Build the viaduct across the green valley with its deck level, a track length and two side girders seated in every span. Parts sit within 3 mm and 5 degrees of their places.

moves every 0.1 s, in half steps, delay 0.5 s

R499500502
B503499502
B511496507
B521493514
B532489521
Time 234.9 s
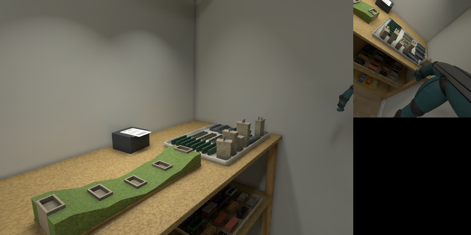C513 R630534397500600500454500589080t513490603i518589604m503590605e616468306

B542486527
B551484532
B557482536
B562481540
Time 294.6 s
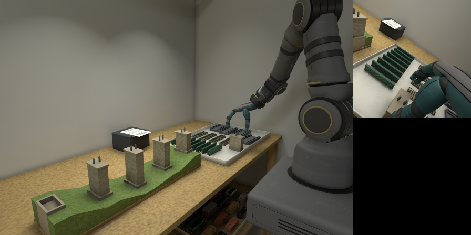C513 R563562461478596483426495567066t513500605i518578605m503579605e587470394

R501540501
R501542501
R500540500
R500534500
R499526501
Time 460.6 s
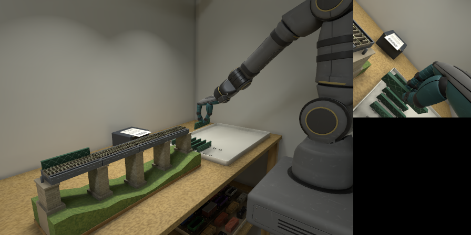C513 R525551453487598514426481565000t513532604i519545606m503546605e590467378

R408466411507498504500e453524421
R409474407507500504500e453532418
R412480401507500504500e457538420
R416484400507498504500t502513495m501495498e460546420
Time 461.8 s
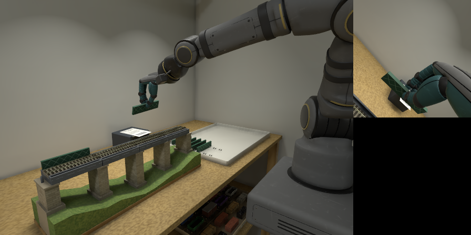C513 R477529408479594528428466560000t513533604i519545606m503546606e573481340

R448538395
R450542404
R457542422501500501500i498490495
R465540440
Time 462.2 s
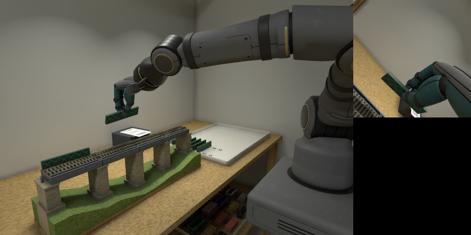C513 R464530387477591533429461558000t513533604i519545606m503546606e568495328

R473536460
R480528473
R486516485
hold
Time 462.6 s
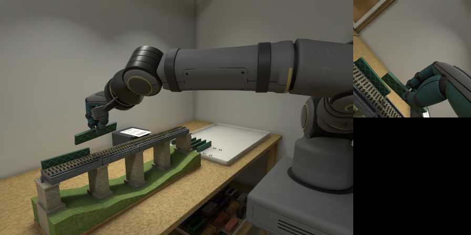C513 R454537367475590535429458557000t513533604i519545606m503546606e563507323

hold
hold
hold
hold
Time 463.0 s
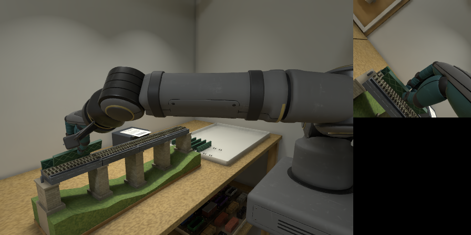C513 R448544358475590536429458557000t513533604i518545605m503546606e559515322

R501498504
hold
R501498504
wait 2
Ri499493497m501494497
hold
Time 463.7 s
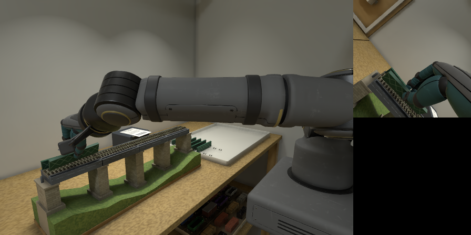C513 R447545357474590535429458557000t513533604i518545605m503546606e558516322

Ri499492497
hold
hold
Rt501512496
hold
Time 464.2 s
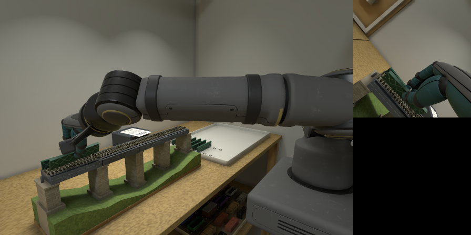C513 R447545357474590535429458557000t513533604i518545605m504546606e558516322

hold
hold
R501500501502492493500
R503502500503488489500
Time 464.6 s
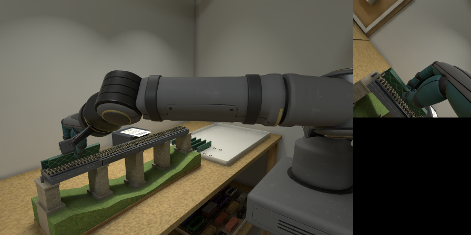C513 R447545357474590535429458557000t513533604i517546606m504546605e558516322

R503506500503490489500
R501510501
R500510503
R500508503
R503504500
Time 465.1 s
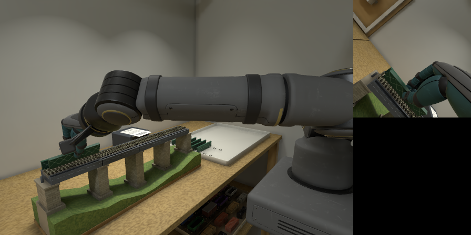C513 R447545357475590535428458556000t513533604i517546606m504546605e558515322

R504504499499500499500
R501502499492500491500
R496500501483502483500
R490498507477502478500
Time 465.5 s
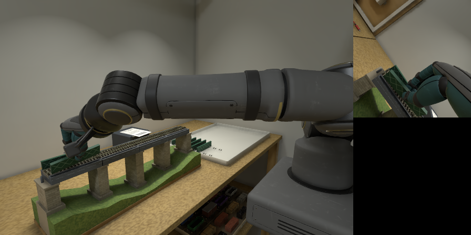C513 R448546357478591536424461552000t513533604i517546606m504546605e558514323

R488500508474502478500
R491500508472502482500
R495502510473502487500
R498504510476502492500
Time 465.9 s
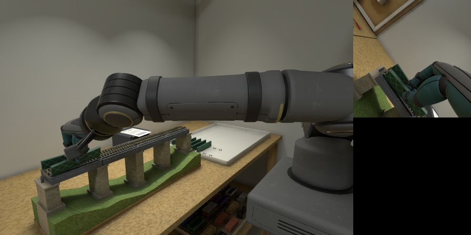C513 R448547356480592534423463552000t513533604i517546606m504545605e558513323

R500506511480500497500
R501504507487500501500
hold
hold
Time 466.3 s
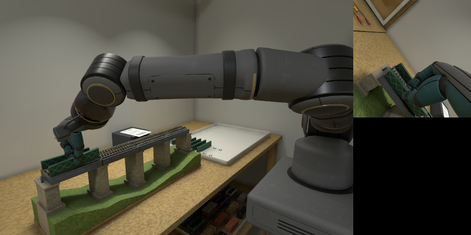C513 R447548357493598520420482558000t514533604i517546606m504545605e551508331

hold
Rt501509497i500493498m500496498
Rt500503499i500498499m500499499
Rt500499500i500501500m500501500
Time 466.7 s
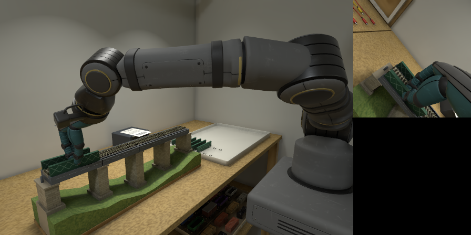C513 R447549358496600507420492560000t514533604i517546606m504545605e550504335

Rt500499500m500501500
Rt500498500i500502500m500502500
Rt500498500i500502500m500502500
Rt500495500i500505500m500505500
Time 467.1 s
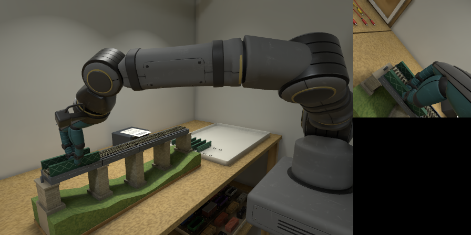C513 R447549358495600507420492560000t514533604i518546606m504546605e550504334

hold
Rt499497500
Rm499501500
hold
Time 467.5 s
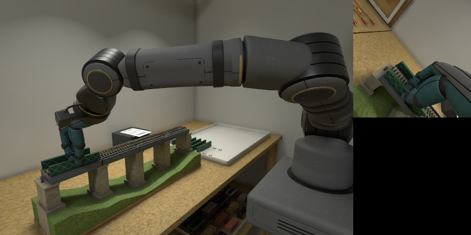C513 R447549358495600507420492560005t514531604i518549606m504548606e550504334

hold
Ri500499499
hold
Re497494506
R500500503e498484513
Re497476520
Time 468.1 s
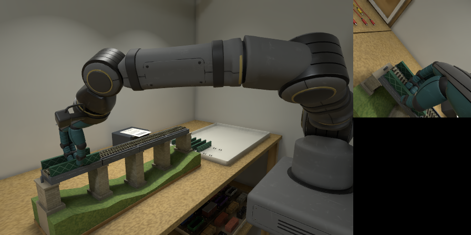C513 R447549358495600507420492560013t513526604i518553606m503552606e550504334

Re499472523
R501490501e499474523
R500474503e500480517
R504456504e504482513
R514438509e512474510
R532428519
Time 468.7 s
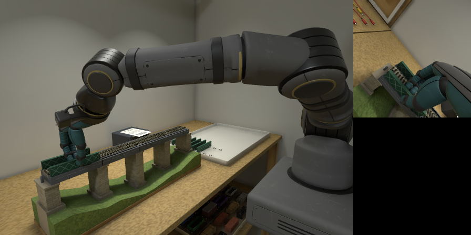C513 R447549358495600507421492560013t513526604i518552605m503552606e550502336

R556428533
R576440549501502501500
R593456563
R600472573501502501500
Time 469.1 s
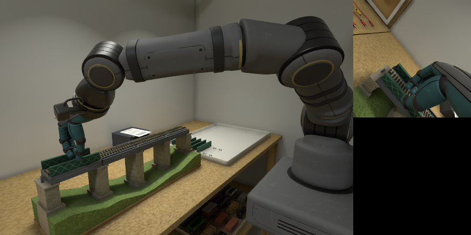C513 R447545358495600507420492560013t513526604i518552605m503552606e550497340

R604486581501502501500e594436535
R602498585e591444543
R600508588500504500500e584456545
R595516592500504500500e576470533
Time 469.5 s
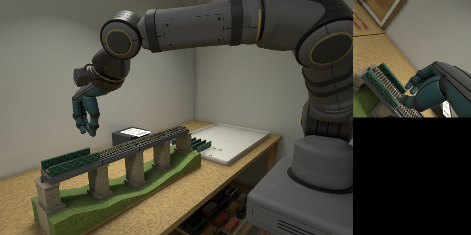C513 R455533363494600507421491560013t513526604i518552605m503552606e559488341

R592520594
R589522597501502501500
R586524600501504501500
R582528601503504503500
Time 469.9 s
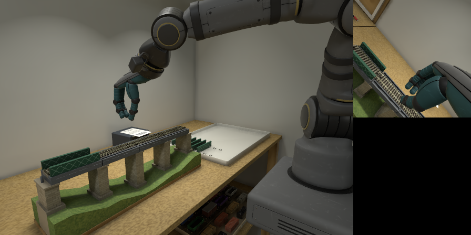C513 R474529376493599508421489561013t513526604i518552605m503552606e576476346

R578532603
R574536604501502501500
R571540607501504501500
R568542607
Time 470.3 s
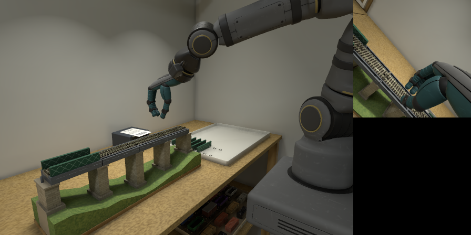C513 R491533393492599508422489562013t513526604i518552605m503552606e589472352

R564544608501504501500
R557546603
R547544590501502501500
R539538576501502501500
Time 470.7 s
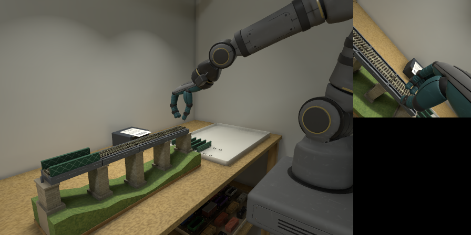C513 R505538411491599509424487563013t513526604i518552605m503552606e596470356

R532534566
R525530559
R521528549
R519526543503502500500
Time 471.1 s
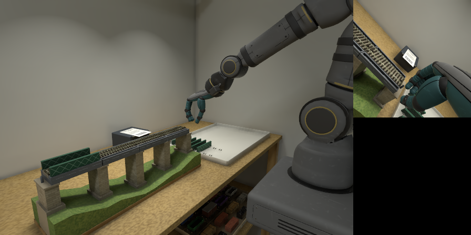C513 R517546430489599509425486564013t513526604i518552605m503552606e596468366

R516524540
R515524539
R514528541
R517540550500502500500
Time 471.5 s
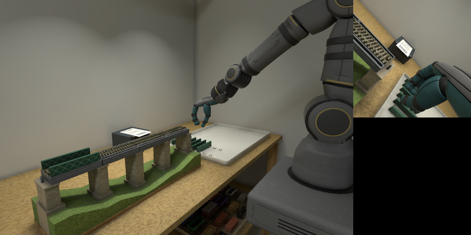C513 R523553443488599509425485565013t513526604i518552605m503552606e596467378

R518554557
R517562556
R513562546e529544586
R508552529e525540567
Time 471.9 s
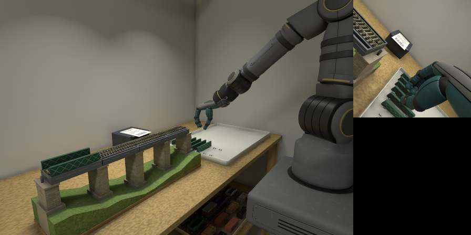C513 R526557450488599511426484565013t513526604i518552605m503552606e598468386

R505542514e519532549
R503524506e511518526
hold
R500502503
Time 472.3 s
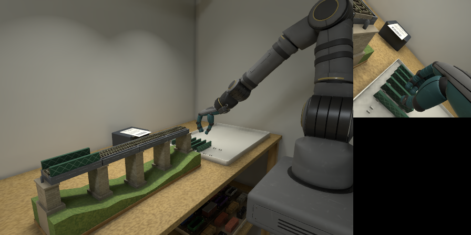C513 R529566459488599511426484566013t513526604i518552605m503552606e602473401

hold
hold
hold
hold
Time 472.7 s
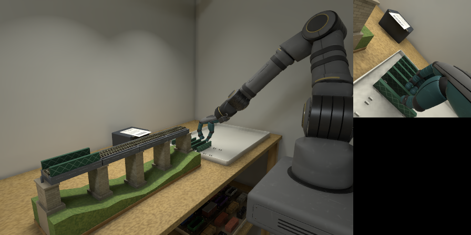C513 R530575463488599511426484566013t513526604i518552605m503552606e605479411

R499498499
R499500499
R499500499
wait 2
R501506499500498500500
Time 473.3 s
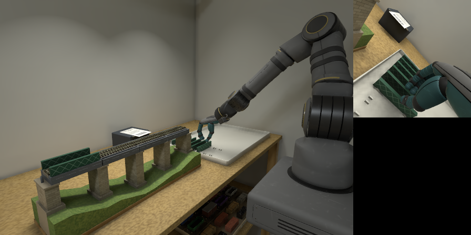C513 R530575463488599511426484566013t513526604i518552605m503552606e606480412

R502514496
R503520497
R501522499
R500520500
R499516501
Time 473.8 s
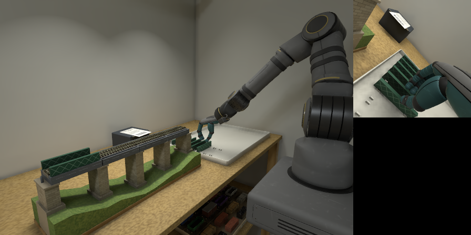C513 R530575463488599511426484566013t513526604i518552605m503552606e606480412

R499512501
R499508501
R500504500
hold
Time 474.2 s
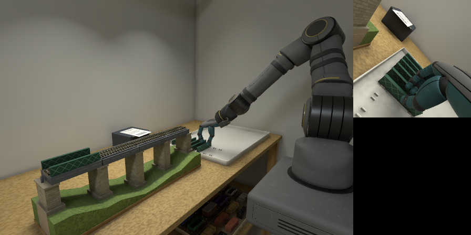C513 R531578462488599511426484565013t513526604i518552605m503552606e607482415

hold
hold
Rt500505500i500496500m500494499
hold
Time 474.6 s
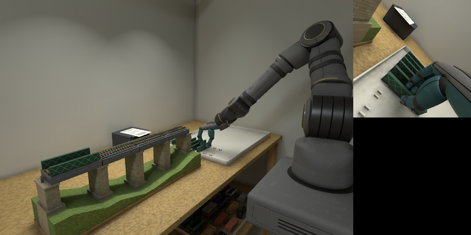C513 R530581462488599511426484565013t513526604i518552605m503552606e608484417

Rt500505500i500496500m500495500
Rt500505500i500496500m500496500
Rt500502500i500496500m500499500
Rt500499500i500495500m500501500
Rt500505498i500499499m500498499
Rt501511497i500496498m500496499
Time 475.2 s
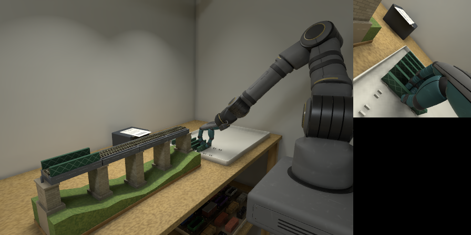C513 R531581462488599511426484565006t513530605i518549605m503548605e608484417

Rt502516495i499494497m501495498
Ri499492497m501495498
R499492501t501514495m500494497
R499476501t501513495m500494497
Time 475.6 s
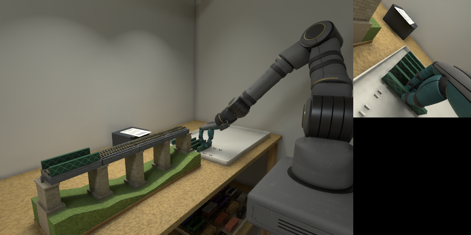C513 R531581462488599511426484565003t513530605i518546606m503547605e608484417

R497452500
R493428498501500501500
R479410492
R461400485504500502500
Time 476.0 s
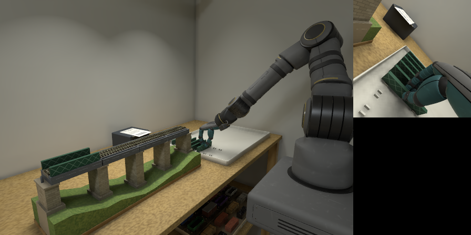C513 R531581462488599511426484565000t513533605i517546605m504546606e608484417

R440402474506500503500
R427410467507500504500
R418422457508498506500
R412432448510498505500e422488397
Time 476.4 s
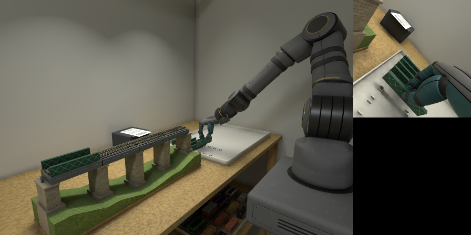C513 R530573462488599511426484565000t513533604i517546605m503546605e606479410

R412442440508500506500
R410448431508500506500
R411454427508500506500
R414462421510498505500
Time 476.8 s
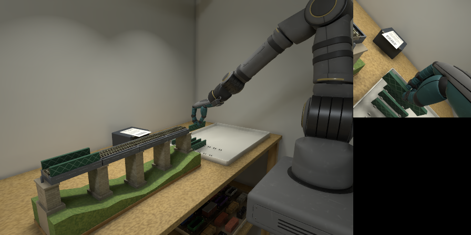C513 R521555458486598514426480565000t513533604i517546605m503546605e594469392

R416468417511498506500
R419474412511498506500
R423480407508500506500
R426486402508500506500
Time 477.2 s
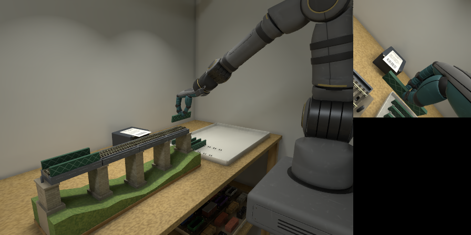C513 R504544448483597520427474563000t513533604i517546605m503546605e579469372

R431492401508500506500
R433498398508500506500
R438506396507500504500
R441512397507498504500
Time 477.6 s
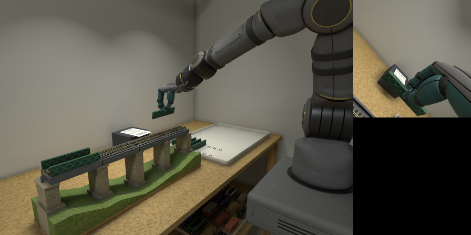C513 R489537433480594526427468561000t513533604i517546605m503546605e568477352

R445520401506498503500
R449526411
R455530424501500501500
R462530440e489566483
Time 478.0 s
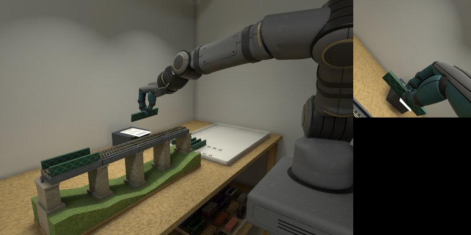C513 R475535414477592531428462559000t513533604i517546605m503546605e563493333

R471526455e490550490
R478522471e494534494
R486514485
R493508496
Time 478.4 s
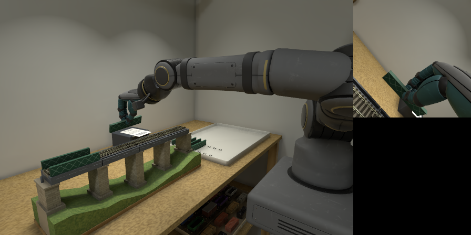C513 R464539395475590535429459557000t513533604i517546605m503546605e561509323

hold
hold
hold
hold
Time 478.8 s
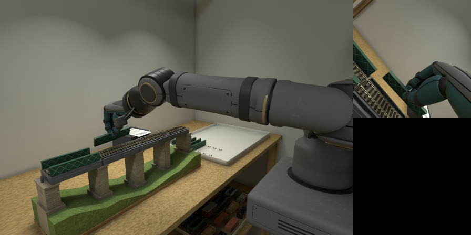C513 R458544386475590535429458557000t513533604i517546605m503546605e560519320

hold
R501496504
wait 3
Rt502512495i500491496m500494497
Ri500492497
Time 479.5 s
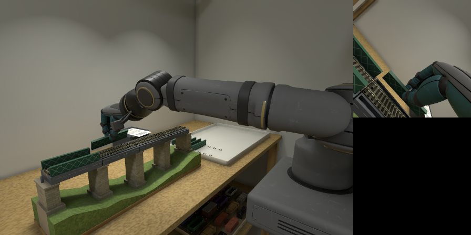C513 R457545385475590535429458557000t513533604i517546605m503546605e559520320

hold
Ri499493497
Rt501513495
hold
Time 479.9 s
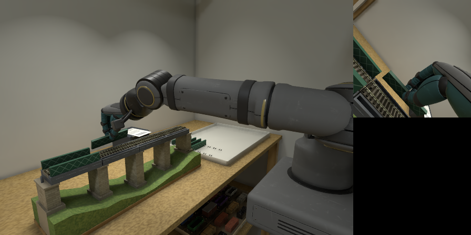C513 R458545385475590535429458557000t513533604i517546605m503546605e559520320

hold
hold
hold
R501498501503492497500
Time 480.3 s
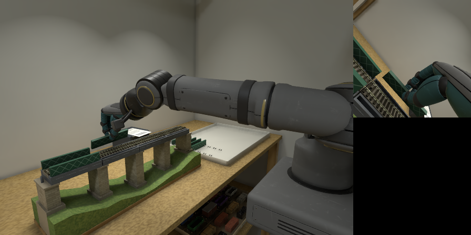C513 R458545385475590535429458557000t513533604i518546605m503545605e559520320

R503498500504486493500
R504504502503486494500
R503510503
R500512503
R500508500
R503504500
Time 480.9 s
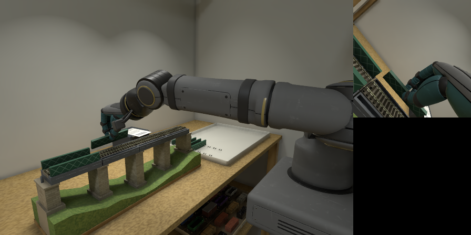C513 R458544385475590535427458554000t513533604i518546605m503545605e559519320

R506502497499500499500
R500500500493502490500
R494500503485502481500
R489500505478504477500
